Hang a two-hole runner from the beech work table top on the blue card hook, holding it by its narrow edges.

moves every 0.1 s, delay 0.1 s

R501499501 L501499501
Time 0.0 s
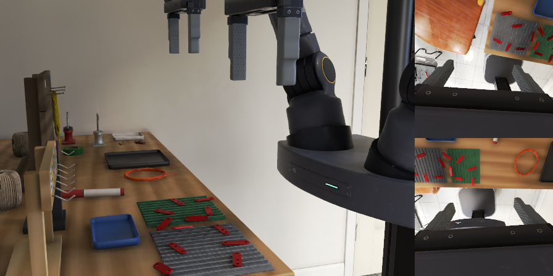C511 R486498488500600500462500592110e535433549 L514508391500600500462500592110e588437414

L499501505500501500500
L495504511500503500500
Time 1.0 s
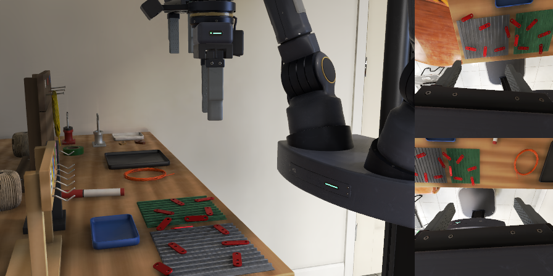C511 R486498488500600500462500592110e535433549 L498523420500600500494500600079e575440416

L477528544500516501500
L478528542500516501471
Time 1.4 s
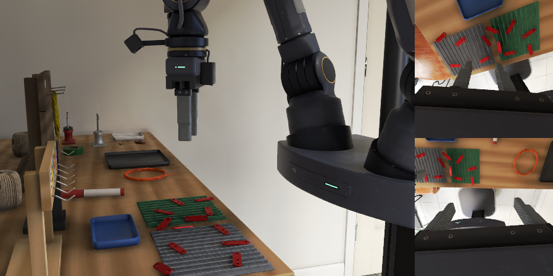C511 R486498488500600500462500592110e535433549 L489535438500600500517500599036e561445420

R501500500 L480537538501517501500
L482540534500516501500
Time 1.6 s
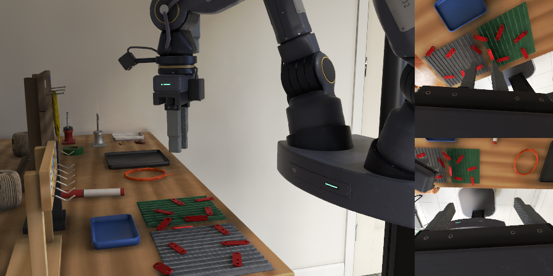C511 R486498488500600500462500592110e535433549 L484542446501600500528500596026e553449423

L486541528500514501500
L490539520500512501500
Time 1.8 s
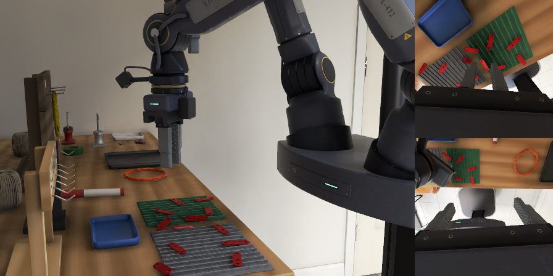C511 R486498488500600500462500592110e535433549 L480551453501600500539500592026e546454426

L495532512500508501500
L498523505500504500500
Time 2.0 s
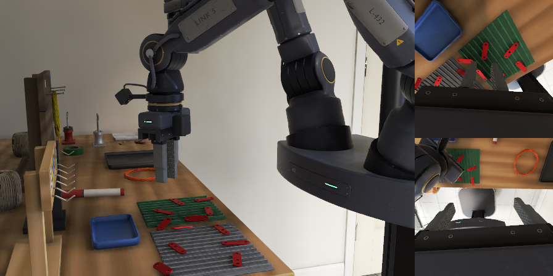C511 R486498488500600500462500592110e535433549 L478559457500600500547500589026e540459428

L500512501
hold
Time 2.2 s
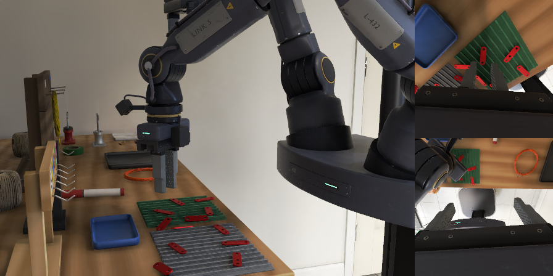C511 R486498488500600500462500592110e535433549 L478563457500600500548500588026e538461429

hold
hold
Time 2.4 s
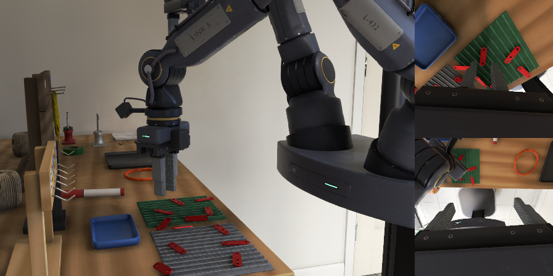C511 R486498488500600500462500592110e535433549 L478564457500600500548500588026e537462429

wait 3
L502498500
hold
hold
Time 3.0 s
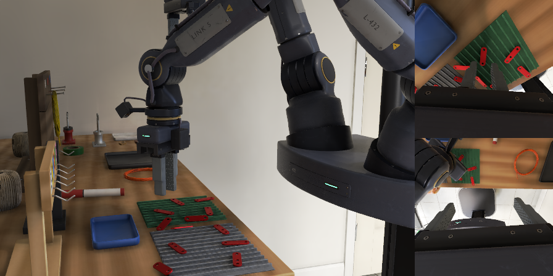C511 R486498488500600500462500592110e535433549 L478563457500600500548500588026e537462429

hold
L500506500500501500497
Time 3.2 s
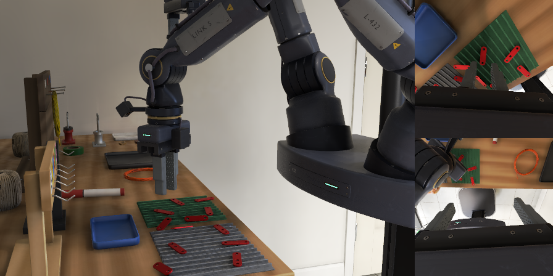C511 R486498488500600500462500592110e535433549 L478563457500600500548500588026e537462429

L500513499
L500519499
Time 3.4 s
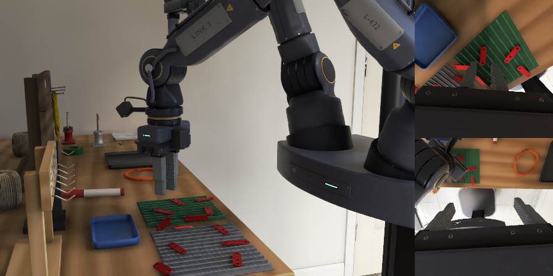C511 R486498488500600500462500592110e535433549 L478564457500600500548500587026e537462429

L500519500501500501500
L501516500
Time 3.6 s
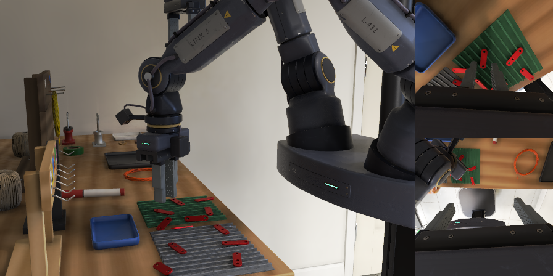C511 R486498488500600500462500592110e535433549 L478568457500600500549500587026e535464429

L501510499500500501497
L501506500
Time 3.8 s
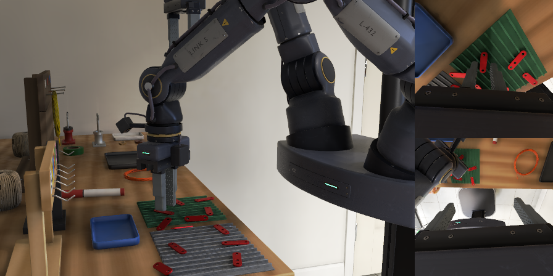C511 R486498488500600500462500592110e535433549 L478572457500600501549499587023e534466429

L501504500
hold
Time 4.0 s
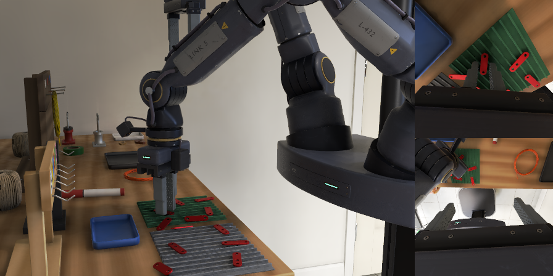C511 R486498488500600500462500592110e535433549 L478573457500600500549500587020e534467429

hold
L501500500500500500497
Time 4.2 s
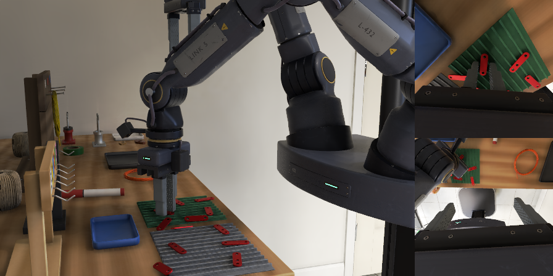C511 R486498488500600500462500592110e535433549 L478574457499600500549500587020e534467429

hold
L501500500500500500497
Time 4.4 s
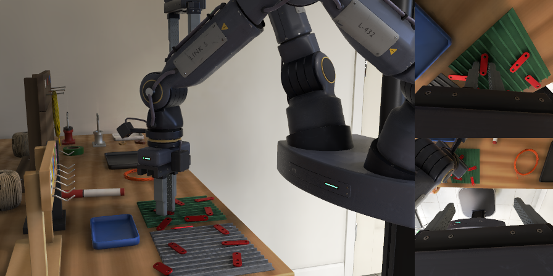C511 R486498488500600500462500592110e535433549 L478574457499600500549500587017e534467429

hold
L501500501500500500497
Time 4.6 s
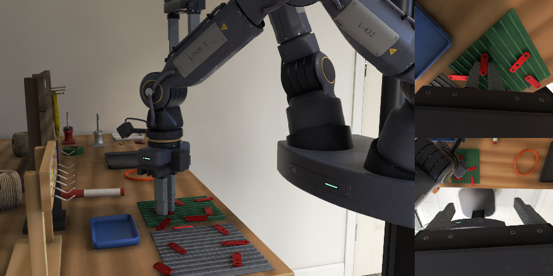C511 R486498488500600500462500592110e535433549 L478574457499600500549500587014e534467429

hold
hold
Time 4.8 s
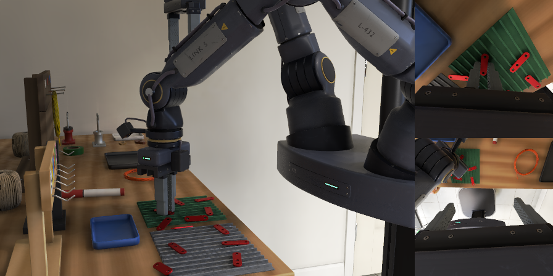C511 R486498488500600500462500592110e535433549 L478574457500600500549500587013e534467429

hold
hold
L501500500
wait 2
L501493499
L500484498501499501500
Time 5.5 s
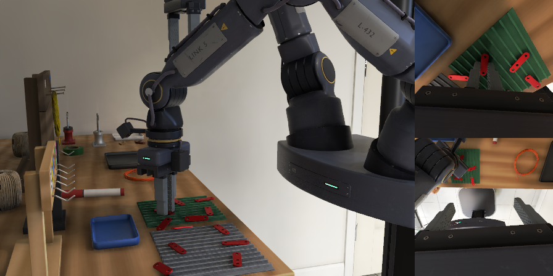C511 R486498488500600500462500592110e535433549 L478574457500600500549500587013e534467429

L499471491504497505500e517486482
L498465484507495509500e526480473
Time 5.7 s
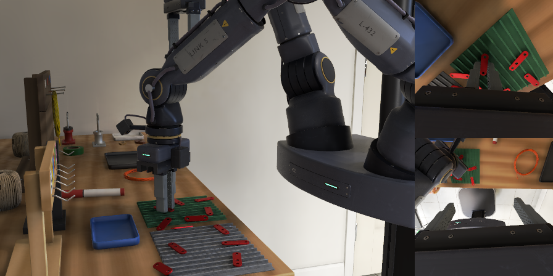C511 R486498488500600500462500592110e535433549 L478571457499600501548500587013e535465429

L496466479509493512500
L495471477510492514500
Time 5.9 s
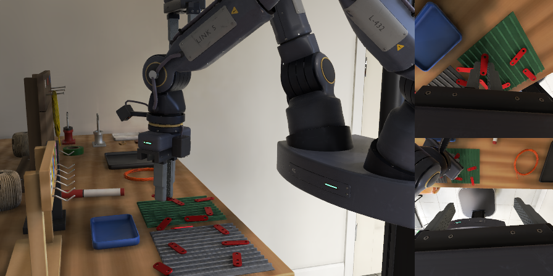C511 R486498488500600500462500592110e535434549 L477564454493600505546499589013e540461423

L495478476510492515500
L495481476509493516500
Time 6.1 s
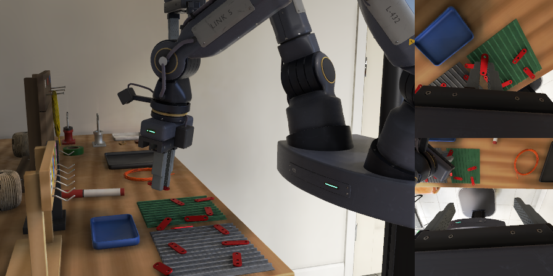C511 R486498488500600500462500592110e535433549 L476558449483598511541497591013e547457417

L494483476507493516500
L494485474506492516500
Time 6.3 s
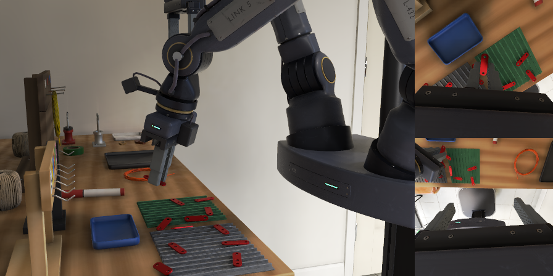C511 R486498488500600500462500592110e535433549 L475554444471594516536495593013e553455412

L493487475505491516500
L493488475504491517500
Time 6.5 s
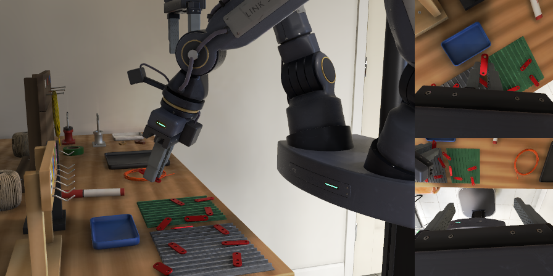C511 R486498488500600500462500592110e535433549 L473551438460590518531495595013e558453409

L493489475503490517500
L493490474502490517500
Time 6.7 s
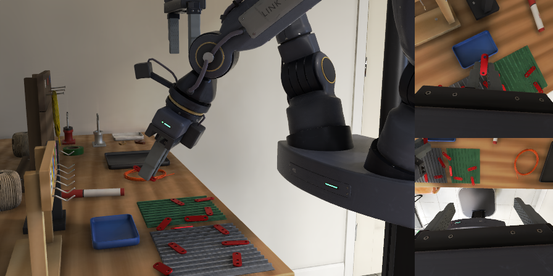C511 R486498488500600500462500592110e535433549 L472548433448584518526495596013e562451407

L492491475501489516500
L492493475500488515500
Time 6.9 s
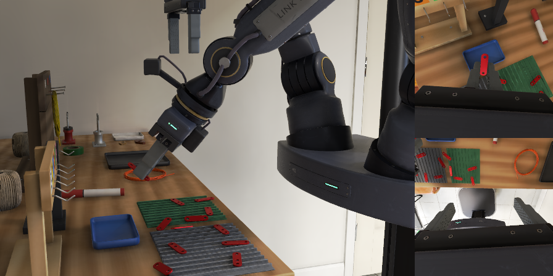C511 R486498488500600500462500592110e535433549 L470546428437576515519496598013e565450406

L491493476499488515500
L491494477499488515500
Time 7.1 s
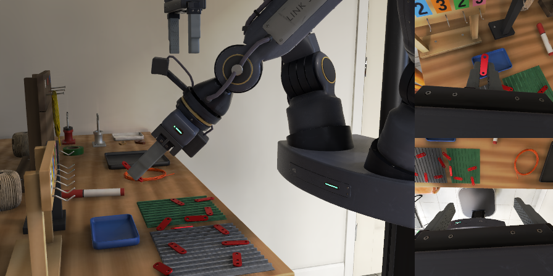C511 R486498488500600500462500592110e535433549 L468545422428569510511498599013e564448410

L491495477498487514500
L490497476498486514500
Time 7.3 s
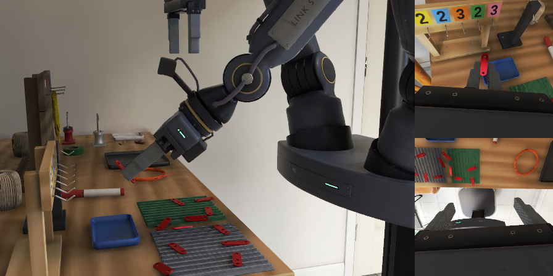C511 R486498488500600500462500592110e535433549 L466544417421561503503499600013e562447414

L489498476498485514500
L488500476498485512500
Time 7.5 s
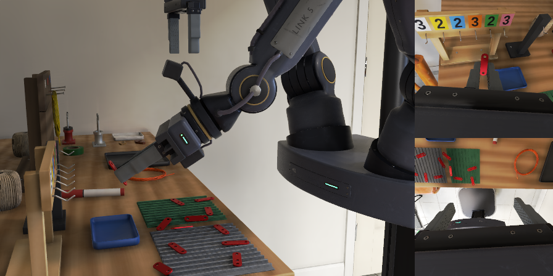C511 R486498488500600500462500592110e535433549 L464543412415553494493500600013e558447419

L485502478498487510500
L483504480498489508500
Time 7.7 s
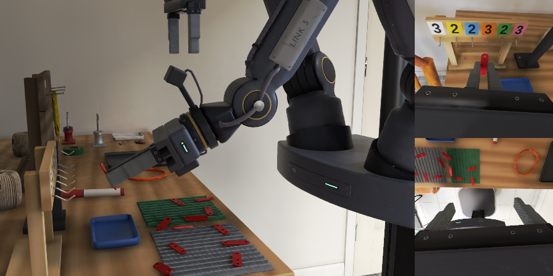C511 R486498488500600500462500592110e535433549 L461543407412545484482500598013e553449422

L487505487499493505500
L493503494
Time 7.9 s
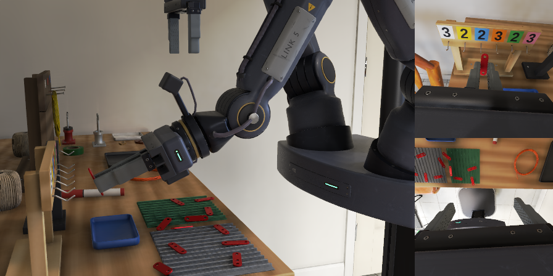C511 R486498488500600500462500592110e535433549 L458544403411539477475500597013e548453424

L498501499500500501500
hold
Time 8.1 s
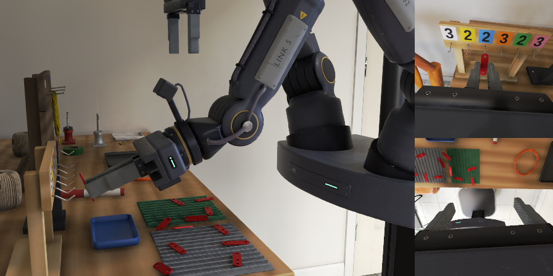C511 R486498488500600500462500592110e535433549 L456545401411538474472500596013e546455424

hold
L501499500
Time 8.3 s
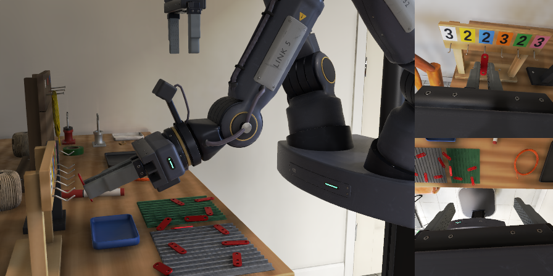C511 R486498488500600500462500592110e535433549 L456545401411537475473500596013e545455424

L500499500
hold
L499501500
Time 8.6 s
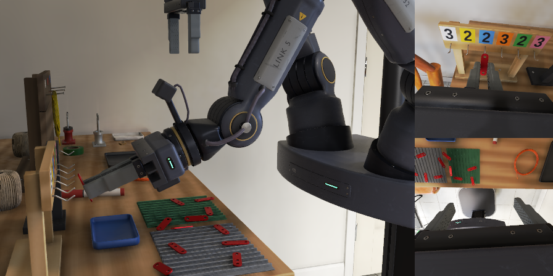C511 R486498488500600500462500592110e535433549 L455545401411537475473500596013e546455424

L498501500
L498501500
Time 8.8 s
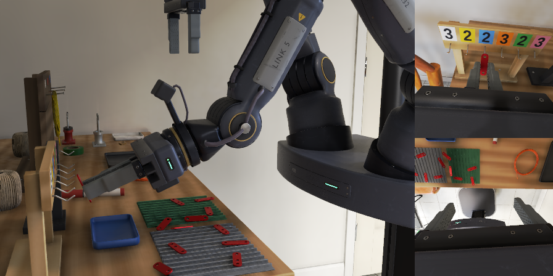C511 R486498488500600500462500592110e535433549 L455546401411538475473500596013e545455424

L497501500
L497502499
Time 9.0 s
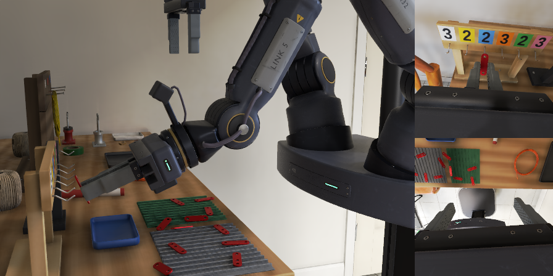C511 R486498488500600500462500592110e535433549 L454546401411538475473500596013e545456424

L497502499
L498501499499500501500
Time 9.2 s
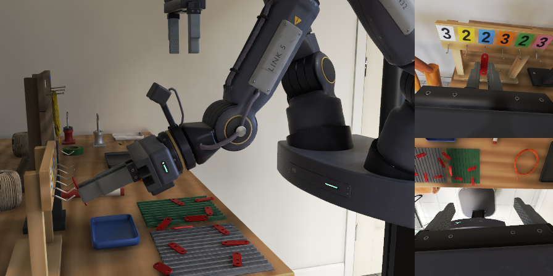C511 R486498488500600500462500592110e535433549 L453547401411538475473500596013e544456424

L498501499499500503500
L498501499498500505500
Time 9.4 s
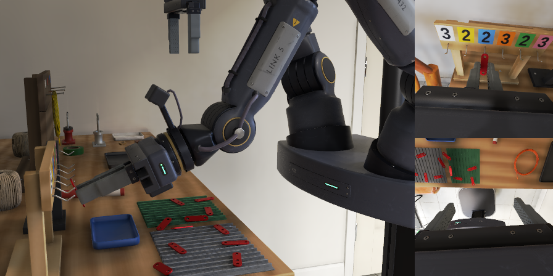C511 R486498488500600500462500592110e535433549 L453547401410537475473500596013e543457424

L498502500498500505500
L498501500499500504500
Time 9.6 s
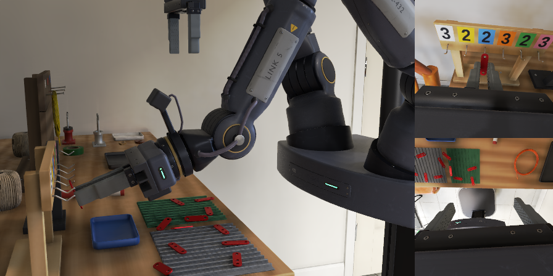C511 R486498488500600500462500592110e535433549 L452548401409533474473500596013e542459423

L498501499500500503500
hold
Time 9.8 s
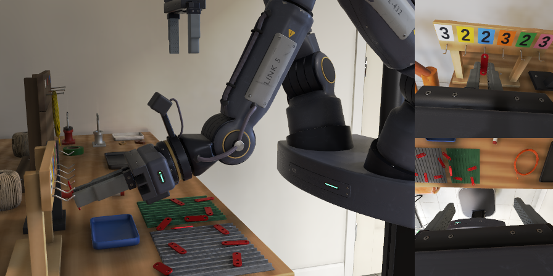C511 R486498488500600500462500592110e535433549 L452548400408531474473500596013e541460423

hold
hold
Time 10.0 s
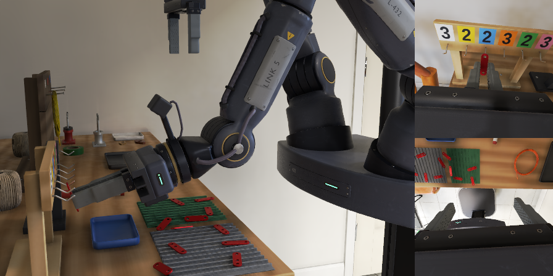C511 R486498488500600500462500592110e535433549 L451548400408530474473500596013e540461423

hold
hold
L501499501
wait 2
L501499501
hold
L500499501499500500521
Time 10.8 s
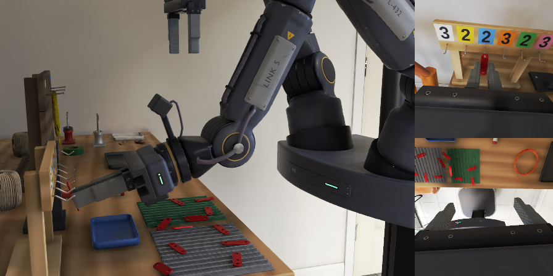C511 R486498488500600500462500592110e535433549 L451548400408530474473500596013e540461423

hold
L501499500
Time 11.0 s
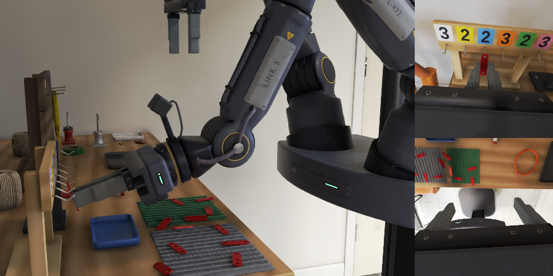C511 R486498488500600500462500592110e535433549 L451548400408530474473500596013e540461423

hold
hold
